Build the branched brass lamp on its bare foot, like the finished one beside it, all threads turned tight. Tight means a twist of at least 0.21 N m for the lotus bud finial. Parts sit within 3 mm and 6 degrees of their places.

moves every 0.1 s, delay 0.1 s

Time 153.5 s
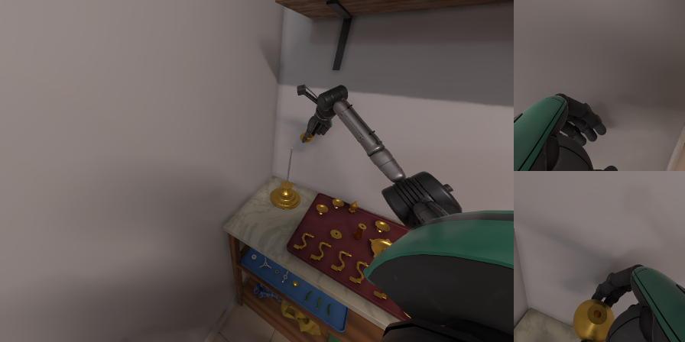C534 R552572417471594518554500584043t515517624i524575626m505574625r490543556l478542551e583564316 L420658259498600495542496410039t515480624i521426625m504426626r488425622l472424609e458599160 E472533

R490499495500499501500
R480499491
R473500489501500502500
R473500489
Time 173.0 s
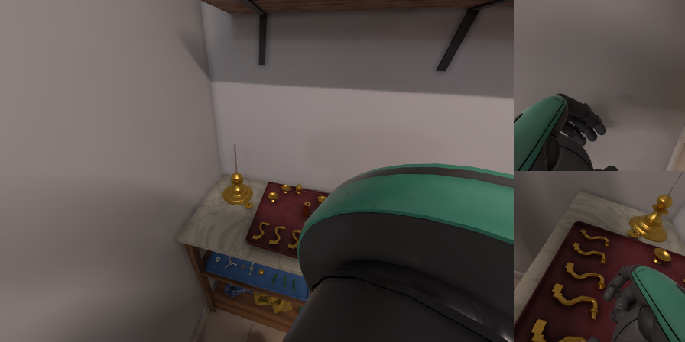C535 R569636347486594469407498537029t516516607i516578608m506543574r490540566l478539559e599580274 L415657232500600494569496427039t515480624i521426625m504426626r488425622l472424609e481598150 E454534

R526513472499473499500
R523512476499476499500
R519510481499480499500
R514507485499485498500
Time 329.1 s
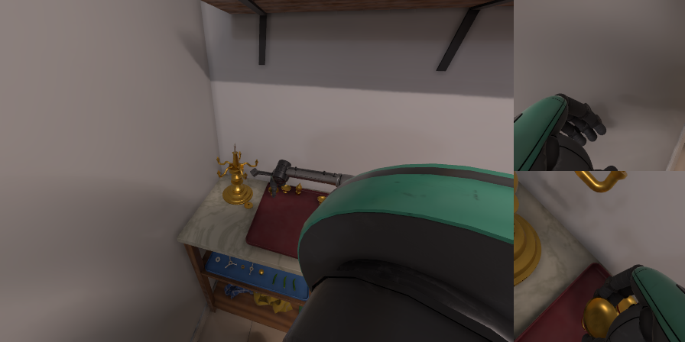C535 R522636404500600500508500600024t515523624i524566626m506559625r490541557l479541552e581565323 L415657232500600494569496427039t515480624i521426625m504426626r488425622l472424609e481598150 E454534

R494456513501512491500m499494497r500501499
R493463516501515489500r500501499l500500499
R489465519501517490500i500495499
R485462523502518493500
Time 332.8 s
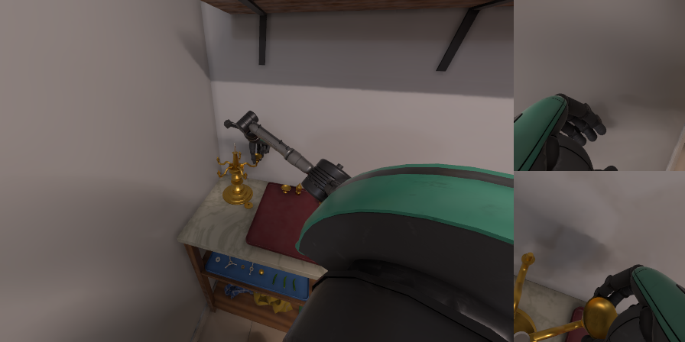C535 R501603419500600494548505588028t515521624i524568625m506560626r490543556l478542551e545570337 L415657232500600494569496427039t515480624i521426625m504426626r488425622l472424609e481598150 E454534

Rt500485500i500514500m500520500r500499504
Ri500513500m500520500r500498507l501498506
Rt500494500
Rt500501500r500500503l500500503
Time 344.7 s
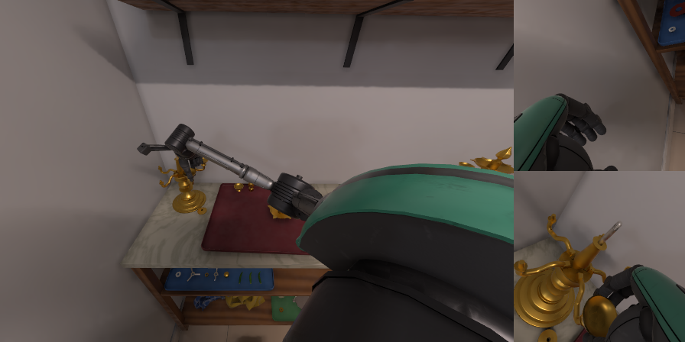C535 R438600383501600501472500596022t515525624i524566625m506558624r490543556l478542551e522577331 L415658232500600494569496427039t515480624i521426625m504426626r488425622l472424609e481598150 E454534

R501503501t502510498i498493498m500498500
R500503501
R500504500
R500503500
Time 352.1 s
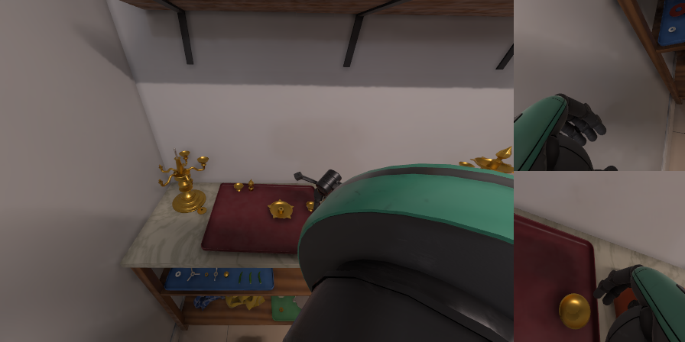C535 R568636384500600500548500588060t515509624i524585626m506584625r490540567l479539560e598579287 L415657232500600494569496427039t515480624i521426625m504426626r488425622l472424609e481598150 E454534

R500500500500500500500
hold
R499500500
R496505505
R492511511
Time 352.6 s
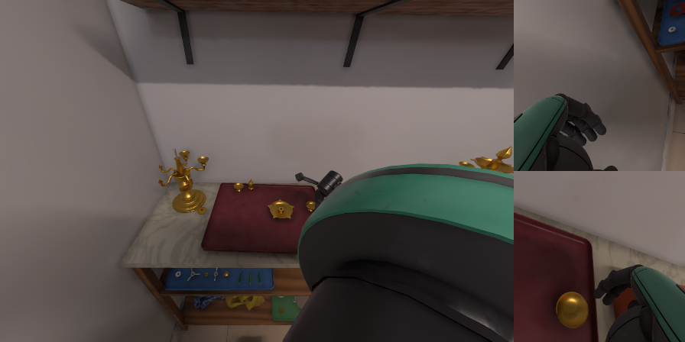C535 R569637384500600500548500588060t515509624i524585626m506584625r490540567l479539560e598579287 L415657232500600494569496427039t515480624i521426625m504426626r488425622l472424609e481598150 E454534

R491515513
R493516510
R496514506
R498511502e498501504
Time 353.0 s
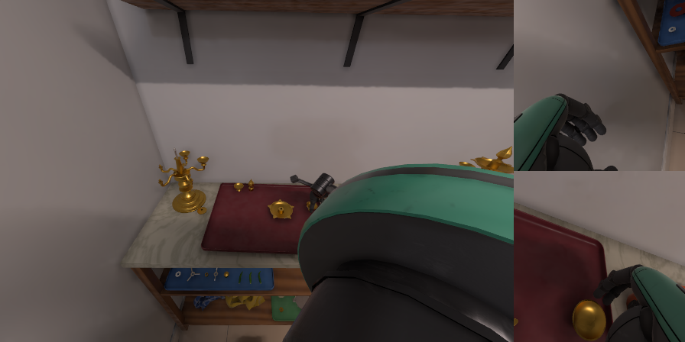C535 R566643388500600500548500588060t515509624i524585626m506584625r490540567l479539560e595581292 L415657232500600494569496427039t515480624i521426625m504426626r488425622l472424609e481598150 E454534

R499510500e499500502
R500510500
R500507500
hold
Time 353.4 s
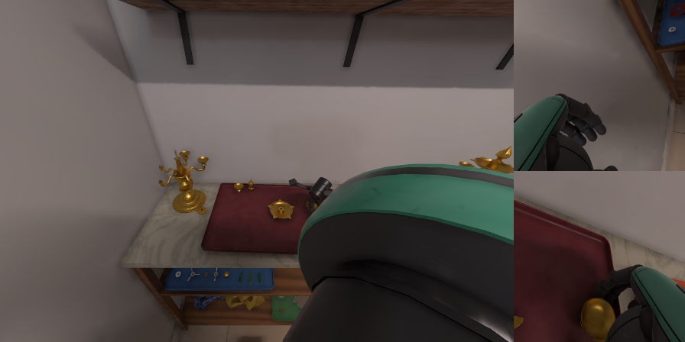C535 R565648389500600500548500588060t515509624i524585626m506584625r490540567l479539560e594581293 L415657232500600494569496427039t515480624i521426625m504426626r488425622l472424609e481598150 E454534

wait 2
Rt500505500i500496500m500495500
R500500500
Rt500505500i500495500m500495500
Rt500504500i500495500m500495500
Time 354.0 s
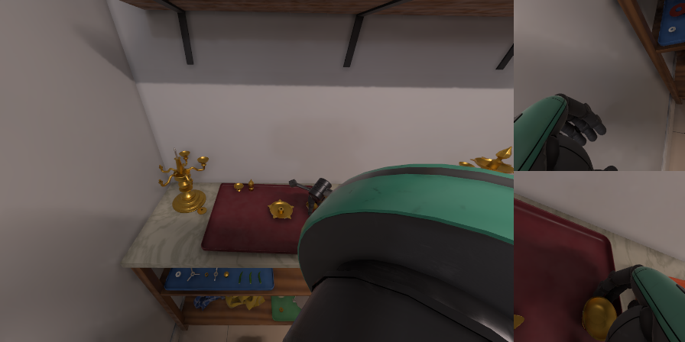C535 R565648389500600500548500588055t515512624i524582626m506581626r490540567l479539560e594582293 L415657232500600494569496427039t515480624i521426625m504426626r488425622l472424609e481598150 E454534

Rt500504500i500495500m500495500
Rt500504500i500495500m500495500
Rt500504500i500495500m500495500
Rt500504500i500494500m500495500
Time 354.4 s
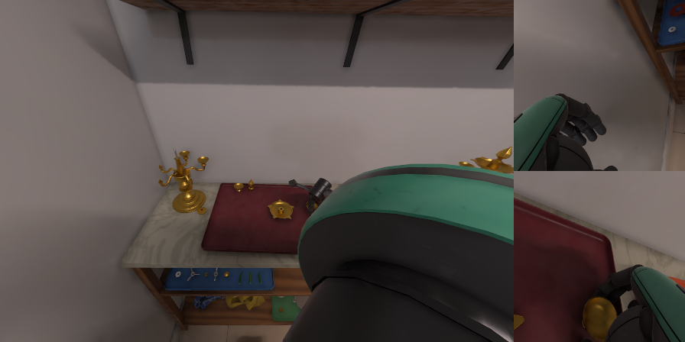C535 R565648389500600500548500588042t515518624i524576626m506574626r490540567l479539560e594582293 L415657232500600494569496427039t515480624i521426625m504426626r488425622l472424609e481598150 E454534

Rt500504500i500494500m500495500
Rt500504500i500494500m500495500
Rt500504500i500494500m500495500
Rt500499500i500499500m500494500
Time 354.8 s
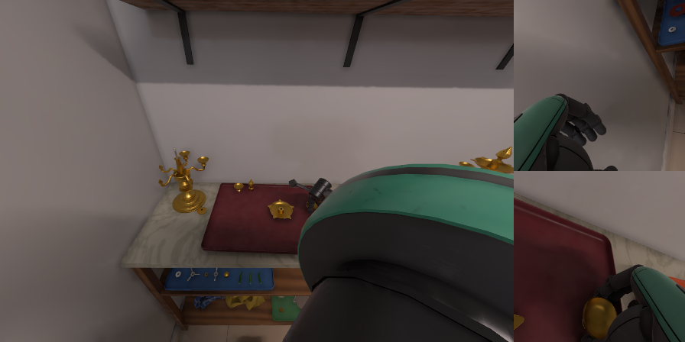C535 R565648389500600500548500588032t515522624i524569626m506569626r490540567l479539560e594582293 L415657232500600494569496427039t515480624i521426625m504426626r488425622l472424609e481598150 E454534

Rt500499500m500494500
Rm500494500
Rm500494500
Rm500494500
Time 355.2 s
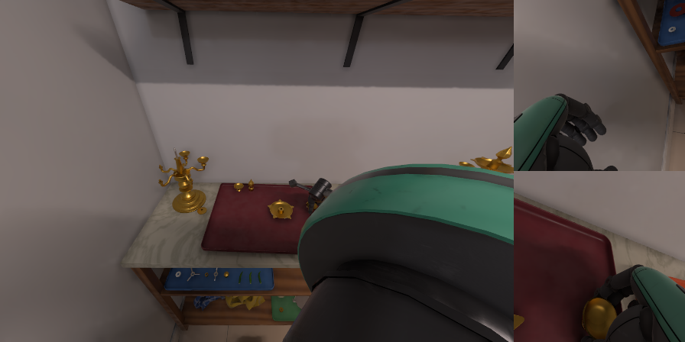C535 R565648389500600500548500588029t515521625i524568626m506561626r490540567l479539560e594582293 L415657232500600494569496427039t515480624i521426625m504426626r488425622l472424609e481598150 E454534

Rt500506499i500497499m500499499r500500499
Rt501511498i500495499m500498498r500500497l500500498
Rt501514497i499494498m500497497l500500497
Rt501511498m500496498r500500497
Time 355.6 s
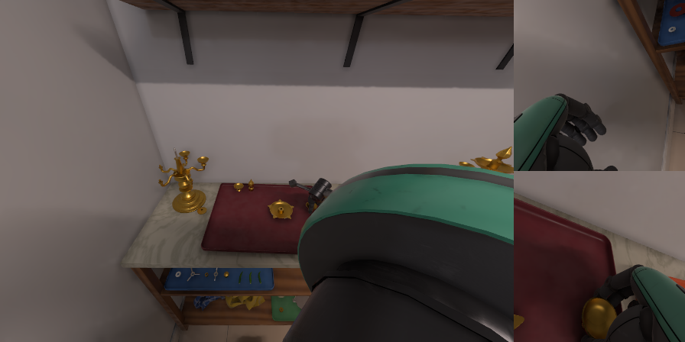C535 R565648388500600500548500588025t515523624i524567625m506559626r490540565l479539559e594582293 L415657232500600494569496427039t515480624i521426625m504426626r488425622l472424609e481598150 E454534

Rt500508499i499495499r500500497l501500497
Rt500507499r500500497
Rr500500497l501501498
Rr500500497l500500498
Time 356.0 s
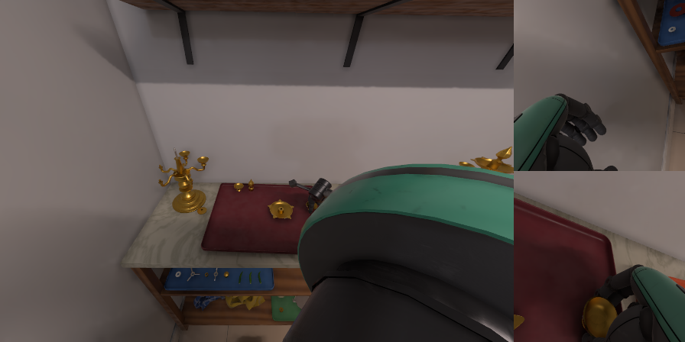C535 R565648388500600500548500588023t515524624i523566625m506558625r490540561l479539555e594582293 L415657232500600494569496427039t515480624i521426625m504426626r488425622l472424609e481598150 E454534

hold
R500495500r500501498l500500498
R500483500
R499470500
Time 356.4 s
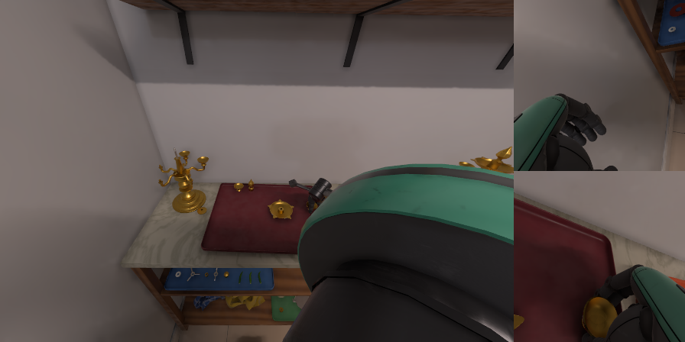C535 R565648388500600500548500588023t515524624i523566625m506558625r490540559l479540553e594581293 L415657232500600494569496427039t515480624i521426625m504426626r488425622l472424609e481598150 E454534

R498459500501500500500r499501499l500501499
R493455499503500501500e507492496
R483458498508499504500t500509498i500495499m500496498r500501499l500501499e505497492
R472466497514498506500t500510498i500494499r500501499l500501499e501505487
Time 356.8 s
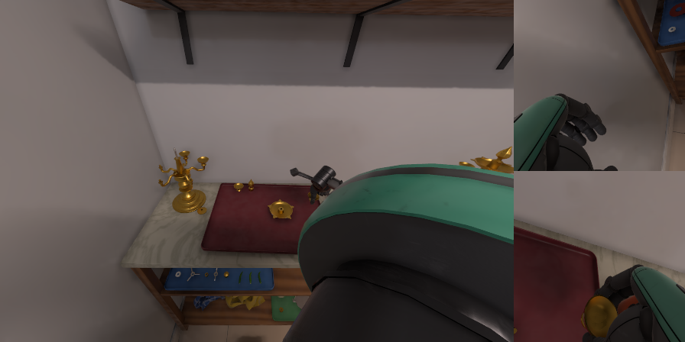C535 R564632388499600502548498588022t515525624i523565625m506557625r490541557l478541552e596579292 L415657232500600494569496427039t515480624i521426625m504426626r488425622l472424609e481598150 E454534

R463475497518497508500e497512484
R457481497521497509500r500501499e493516483
R452484496523497510500t501509499e489520483
R449483496523496510500e486522485
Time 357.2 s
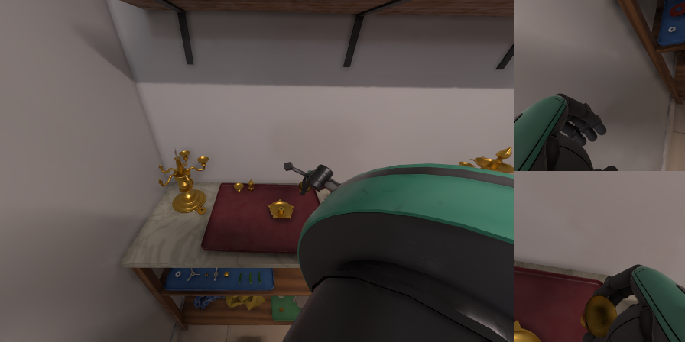C535 R549621388488596526546482587021t514525624i524565625m506557624r490542556l478542551e595583285 L415657232500600494569496427039t515480624i521426625m504426626r488425622l472424609e481598150 E454534

R448484496521495509500e483522491
R447484497518494507500
R447485499513492504500
R447486500509491502500t502510498m499496499
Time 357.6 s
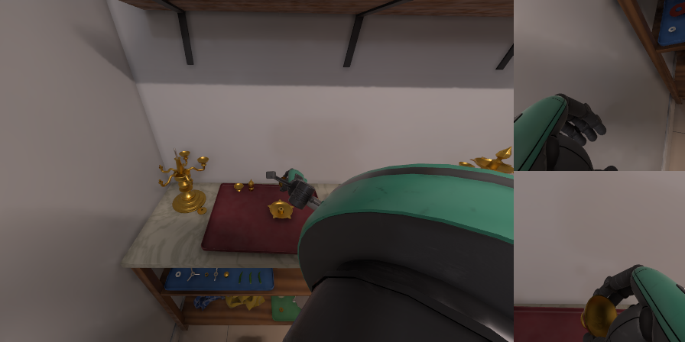C535 R527613388475581553544461581021t514525624i524565625m506557624r490543556l478542551e588592282 L415657232500600494569496427039t515480624i521426625m504426626r488425622l472424609e481598150 E454534

R447487501504491499500e483506528
R447488502500490496500e483501538
R446488503495489493500e479496545
R446489504491488490500e473494549
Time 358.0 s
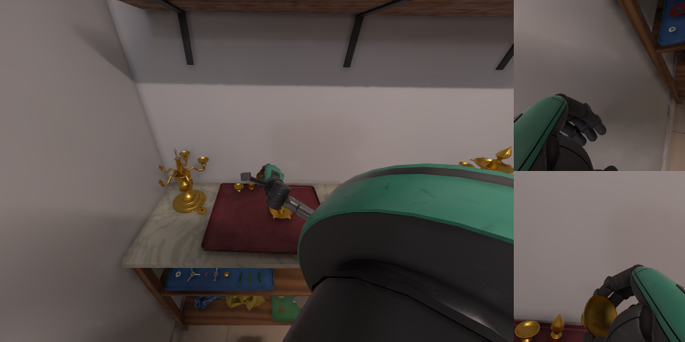C535 R503607388468577555532454583021t515525624i524565625m506557625r490543556l478542551e580596293 L415657232500600494569496427039t515480624i521426625m504426626r488425622l472424609e481598150 E454534

R445488505489487488500
R445491505487487487500
R444490505486487486500
R444490505486486486500
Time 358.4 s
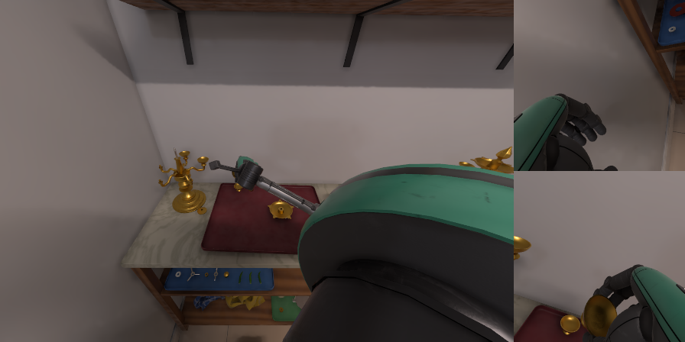C535 R480604389474589537510465593021t515525624i524565625m506557625r490543556l478542551e565593313 L415657232500600494569496427039t515480624i521426625m504426626r488425622l472424609e481598150 E454534

R444489505486486487500
R445490504486487487500
R448491503487488488500
R454492503490490490500
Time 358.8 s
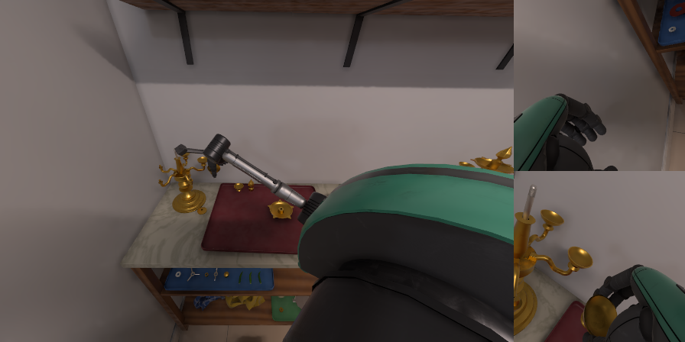C535 R459600390486598516488482598021t515525624i524565625m506557625r490543556l478542551e539587326 L415657232500600494569496427039t515480624i521426625m504426626r488425622l472424609e481598150 E454534

R465494502492492493500
R477496501494494496500i498493498m500498499
R490498500
hold
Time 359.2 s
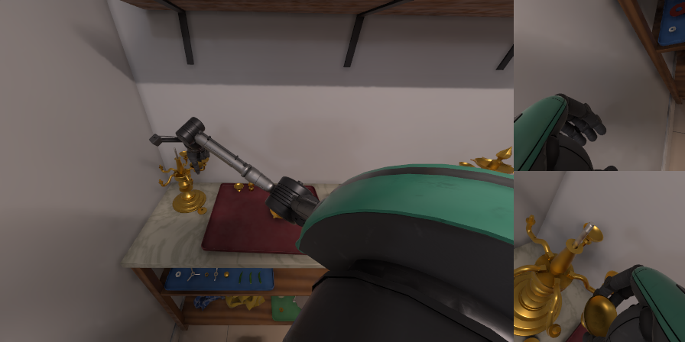C535 R443598391499600501473499596021t515525624i524565625m506557625r490543556l478542551e520579330 L415657232500600494569496427039t515480624i521426625m504426626r488425622l472424609e482598150 E454534

hold
R500500500
R499500499
R496501492501500498500
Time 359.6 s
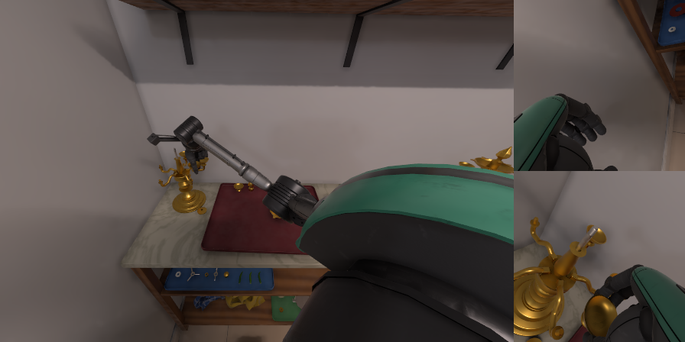C535 R441597391499600500472500596020t515525624i523565625m506557625r490543556l478542551e519579330 L415657232500600494569496427039t515480624i521426625m504426626r488425622l472424609e481598150 E454534

R492502483502500496500
R490502479503500496500
R490502481503500496500
R494503488
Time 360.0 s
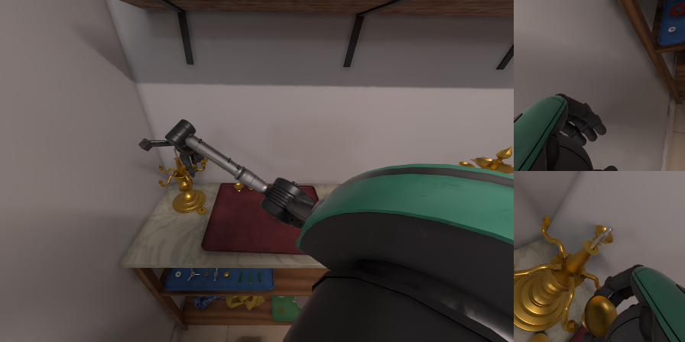C535 R438598385503600502472499596020t515525624i523565625m506557625r490543556l478542551e518580328 L415657232500600494569496427039t515480624i521426625m504426626r488425622l472424609e481598150 E454534

R498504495
R501505500
R501504502
R501503502
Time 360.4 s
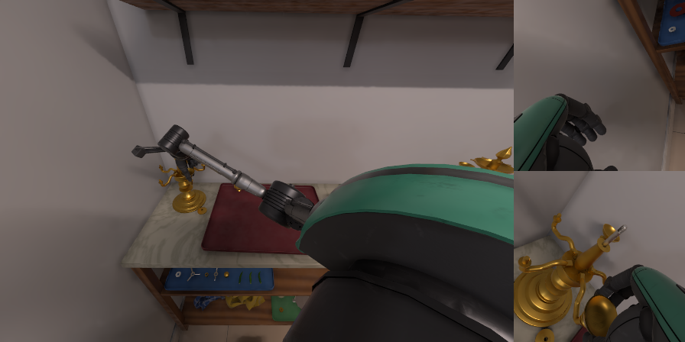C535 R437600382506600504472498596020t515525624i523565625m506557625r490543556l478542551e517581327 L415657232500600494569496427039t515480624i521426625m504426626r488425622l472424609e481598150 E454534

R501503501
R500503501
R500504500
R500504500
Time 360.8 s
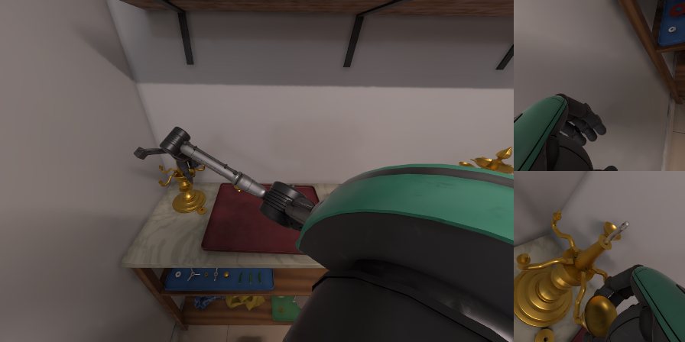C535 R437602383506600504472498596020t515525624i523565625m506557625r490543556l478542551e517581327 L415657232500600494569496427039t515480624i521426625m504426626r488425622l472424609e481598150 E454534

R500503499
hold
R499500499
hold
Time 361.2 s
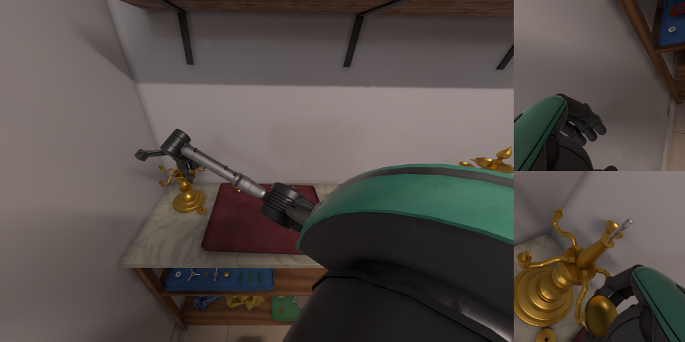C535 R437603383506600504472498596020t515526624i523565625m506557625r490543556l478542551e517582327 L415657232500600494569496427039t515480624i521426625m504426626r488425622l472424609e481598150 E454534

hold
R507499508t500509498
R513499516499500501500
R515499521
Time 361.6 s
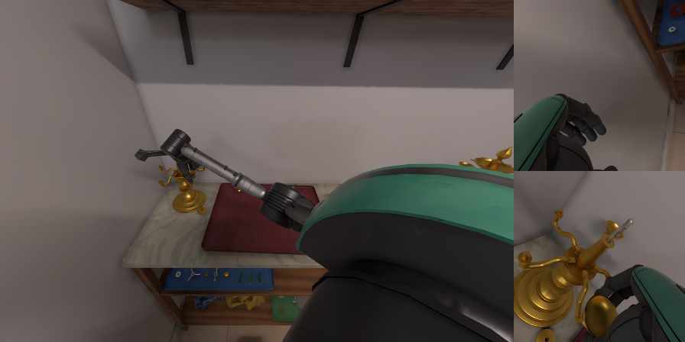C535 R438603384506600504472498596020t515526624i523565625m506557625r490543556l478542551e518582327 L415657232500600494569496427039t515480624i521426625m504426626r488425622l472424609e482598150 E454534

R513500523499500500500e507492507
R510499524499500500500
R507499525498500501500
R504499525
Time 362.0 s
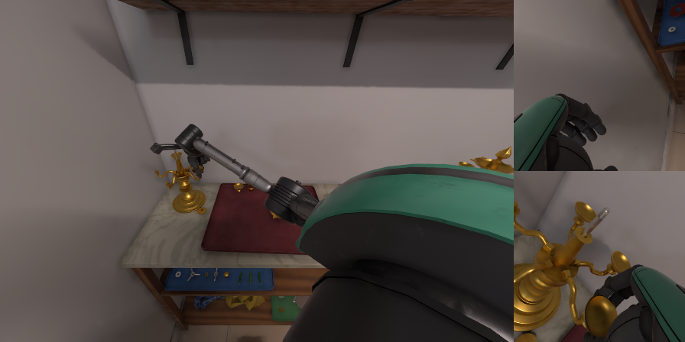C535 R443603392505600502472500596020t514525624i523565625m506557625r490543556l478542551e520579330 L415657232500600494569496427039t515480624i521426625m504426626r488425622l472424609e481598150 E454534

R501499525499500500500
R498499525
R495499525499500500500
R493499523
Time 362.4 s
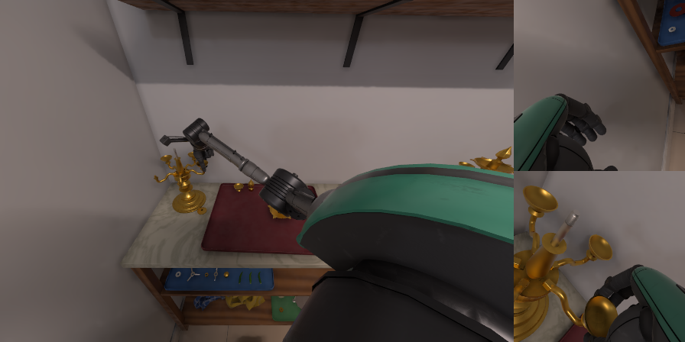C535 R444603404505600499472502596020t514525624i523565625m506557625r490543556l478542551e516574332 L415657232500600494569496427039t515480624i521426625m504426626r488425622l472424609e481598150 E454534

R492499520500500500500
R494499511
hold
R500500500
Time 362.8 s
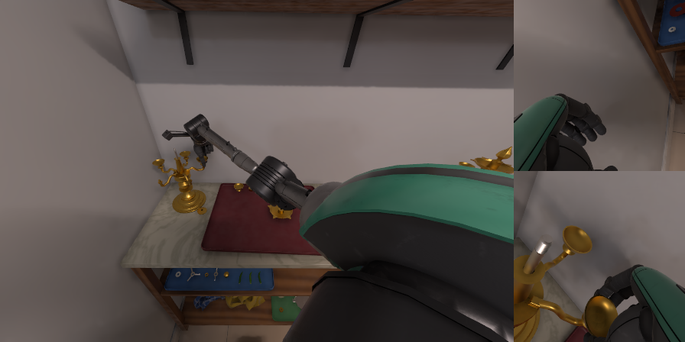C535 R442603411505600498472504596020t514526624i523565625m506557625r490543556l478542551e509566332 L415657232500600494569496427039t515480624i521426625m504426626r488425622l472424609e481598150 E454534

hold
Rt501507499i500495499m500499500
Rt500502500i500498500
Rt500499500i500501500m500501500
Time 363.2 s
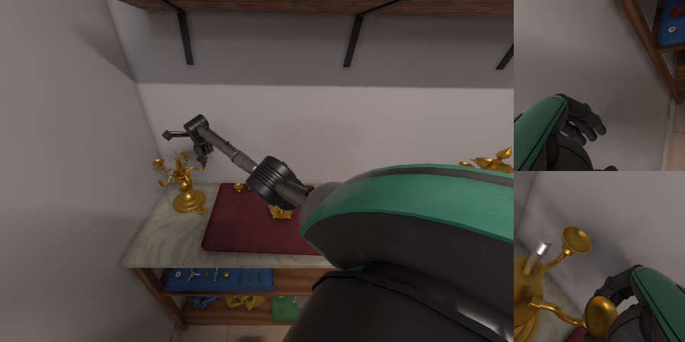C535 R441603412505600498472503596020t514525624i523565625m506557625r490543556l478542551e509567332 L415657232500600494569496427039t515480624i521426625m504426626r488425622l472424609e481598150 E454534

Rt500499500m500501500
Rt500499500i500502500m500502500
Rt500499500i500502500m500503500
Rt501495500i500506500m500508500r500499501l500499501
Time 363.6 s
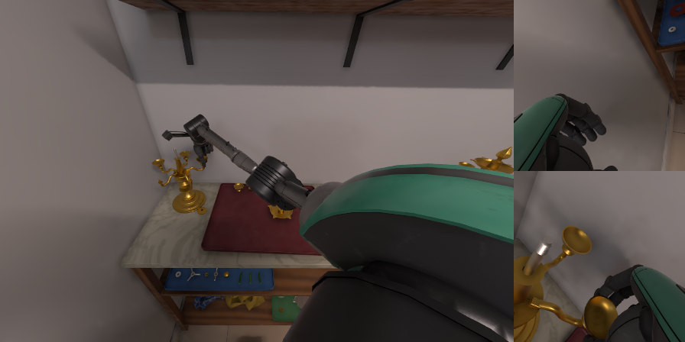C535 R442603412505600498472503596025t513523624i524567625m506558625r490543556l478542551e509567332 L415657232500600494569496427039t515480624i521426625m504426626r488425622l472424609e481598150 E454534

Rt501488500i500513500m500518500r500497503
Rt501483500i500517500m500522500r500498506l501498505
Rt501489500i500511500l501499504
Rt501497500i500504500m501508500r500500503l501498504
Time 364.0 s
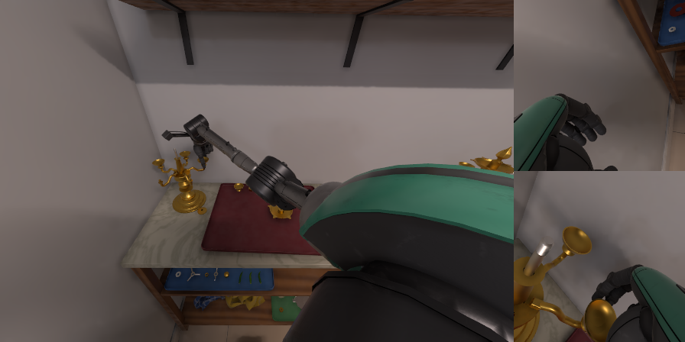C535 R441603412505600498472503596052t514511624i524580625m506576625r490540559l478540553e509567332 L415657232500600494569496427039t515480624i521426625m504426626r488425622l472424609e481598150 E454534

Rt500502500r500500502l500500504
Rr500500502
Rr500500502l500500502
Rr500500502
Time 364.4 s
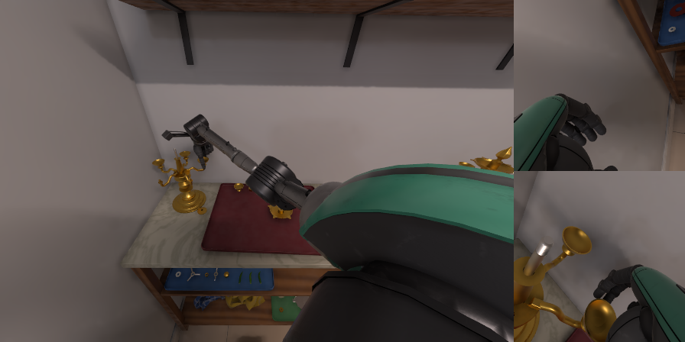C535 R441603412505600498472503596061t515508624i524584625m506584625r490540563l479539558e509567332 L415657232500600494569496427039t515480624i521426625m504426626r488425622l472424609e481598150 E454534

Rr500500502
hold
R500498500
R500488500499500499500
R500476500
R500465499500501500500
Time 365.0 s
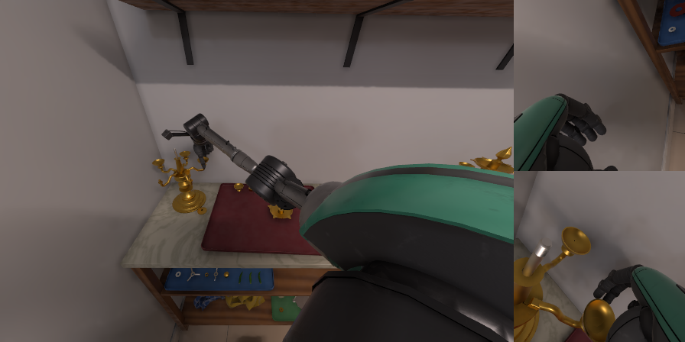C535 R442601412505600498472504596060t515509624i524584625m507584625r490540566l478539559e509565332 L415657232500600494569496427039t515480624i521426625m504426626r488425622l472424609e481598150 E454534

R505463498
R521478492500504500500
R537498485500507500500
R547513481500508500500
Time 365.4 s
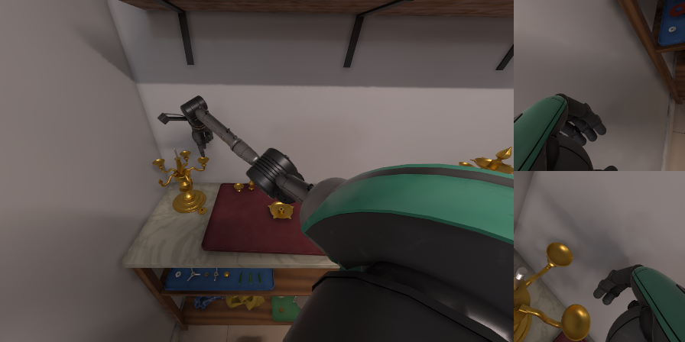C535 R445588410505600498474503597060t515509624i524584625m507584625r490540566l478539559e512564335 L415658232500600494569496427039t515480624i521426625m504426626r488425622l472424609e482598150 E454534

R549519480500508500500
R549521480500508501500e552525495
R548520480499509501500
R548520480499509500500
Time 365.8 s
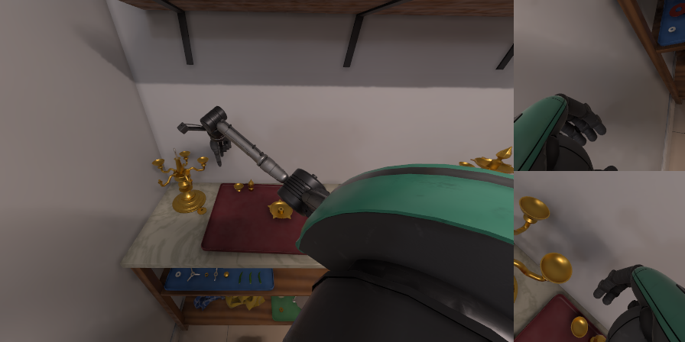C535 R465595402504600499486502599060t515509624i524584625m507584625r490540566l478539559e532577333 L415657232500600494569496427039t515480624i521426625m504426626r488425622l472424609e481598150 E454534

R548521480499508500500
R549521481500508500500
R549520481500509500500
R548520480499509500500
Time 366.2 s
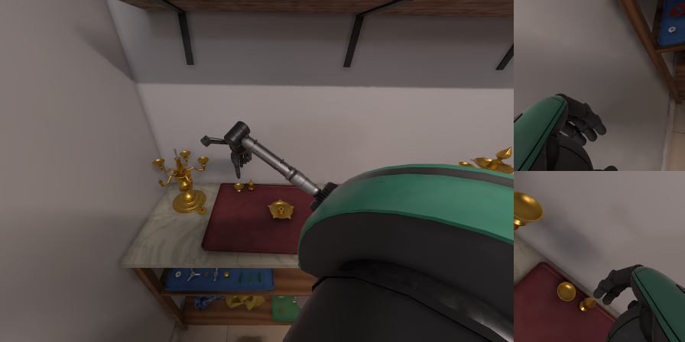C535 R485603395503600499498501600060t515509624i524584625m507584625r490540566l478539559e553583328 L415657232500600494569496427039t515480624i521426625m504426626r488425622l472424609e481598150 E454534

R548520480499509500500
R548521481500509500500
R548521481500508500500
R549520480499508500500
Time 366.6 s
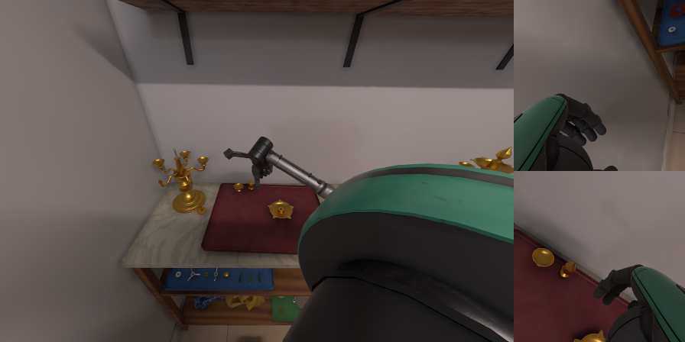C535 R506611387502600499512501599060t515509624i524584625m507584625r490540566l478539559e572585317 L415657232500600494569496427039t515480624i521426625m504426626r488425622l472424609e481598150 E454534

R549520480500509500500
R548520481500509500500
R548520481500509500500
R548520481500509500500
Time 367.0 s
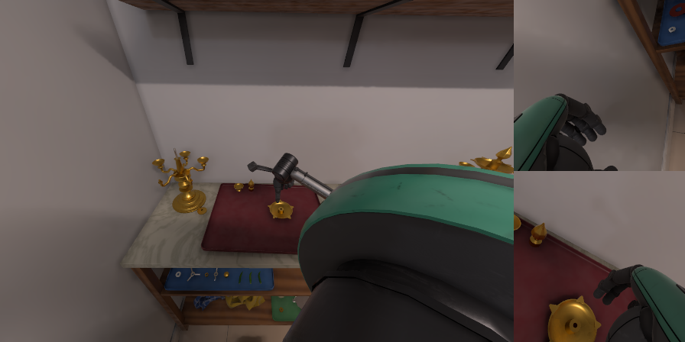C535 R526620379501600499524501597060t515509624i524584625m507584625r490540566l478539559e585587301 L415657232500600494569496427039t515480624i521426625m504426626r488425622l472424609e481598150 E454534

R548520481500509500500
R548520481500509499500e514499456
R548519481500508500500e512496458
R546519482500508500500e508496460
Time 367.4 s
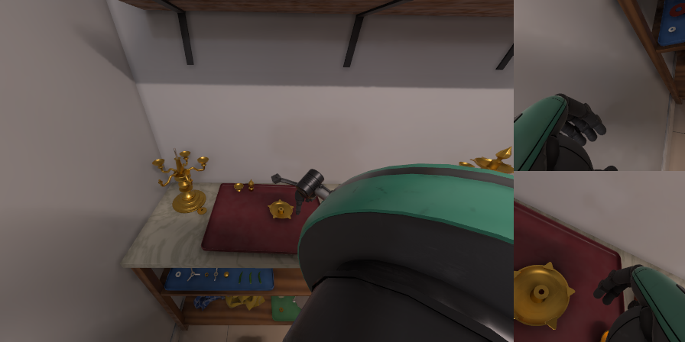C535 R547628371500600499536501593060t515509624i524584625m507584625r490540566l478539559e592589281 L415657232500600494569496427039t515480624i521426625m504426626r488425622l472424609e481598150 E454534

R543518484501508500500e504496464
R535514487501507500500
R525510490500505500500
R513505494
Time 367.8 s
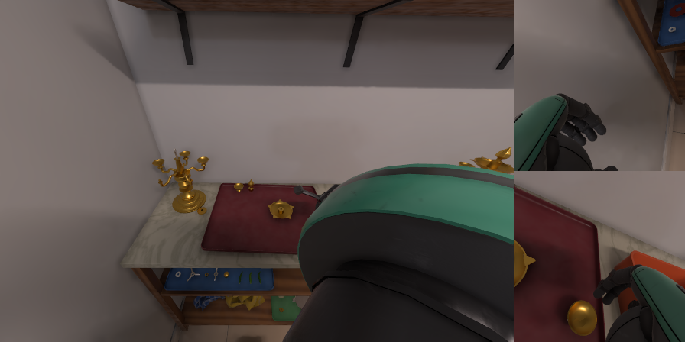C535 R565636364500600500546500589060t515509624i524584625m507584625r490540566l478539559e594587266 L415657232500600494569496427039t515480624i521426625m504426626r488425622l472424609e481598150 E454534

hold
R500500500
hold
R499501501
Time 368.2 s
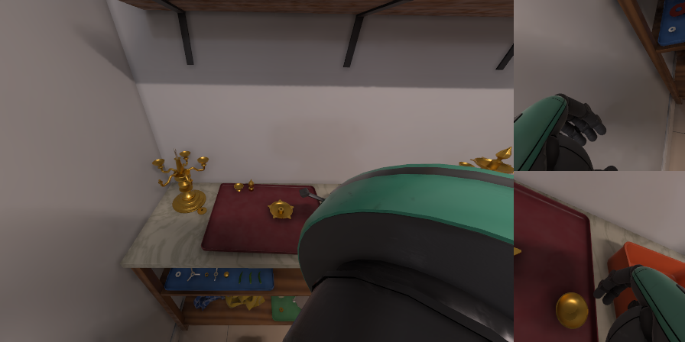C535 R568637362500600500548500588060t515509624i524584625m507584625r490540566l478539559e594587263 L415657232500600494569496427039t515480624i521426625m504426626r488425622l472424609e481598150 E454534

R495507506
R491513511
R491515512
R493515509
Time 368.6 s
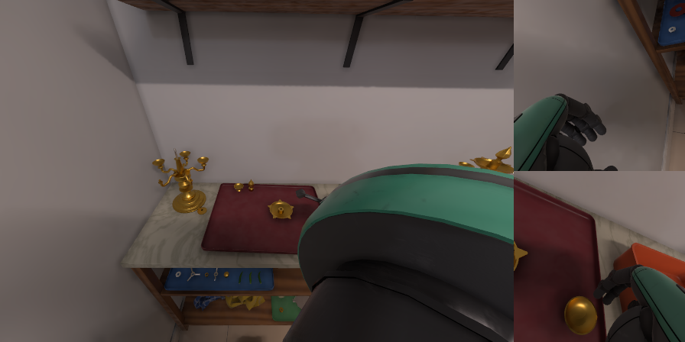C535 R566641365500600500548500588060t515509624i524584625m507584625r490540566l478539559e593589266 L415657232500600494569496427039t515480624i521426625m504426626r488425622l472424609e481598150 E454534

R496513505
R498512502e499501504
R500511500
R500510500
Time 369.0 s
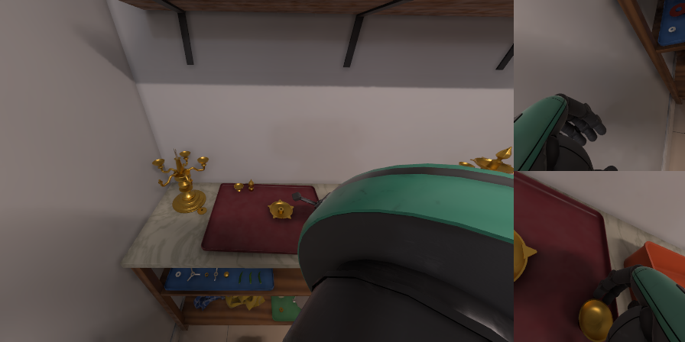C535 R565647367500600500548500588060t515509624i524584625m507584625r490540566l478539559e591590269 L415657232500600494569496427039t515480624i521426625m504426626r488425622l472424609e481598150 E454534

R500506500
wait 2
Rt500504500i500497500m500497500
Rt500506500i500495500m500495500
Ri500495500m500495500
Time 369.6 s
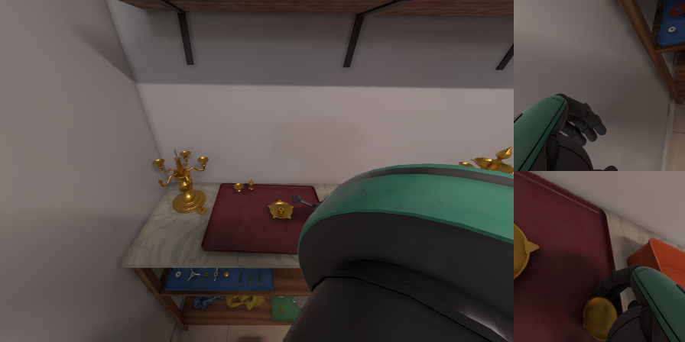C535 R565649367500600500548500588059t515510624i524583625m507584625r490540566l478539559e591591269 L415657232500600494569496427039t515480624i521426625m504426626r488425622l472424609e481598150 E454534

Rt500505500i500495500m500495500
Rt500504500i500495500m500495500
Rt500504500i500495500m500495500
Rt500504500i500495500m500495500
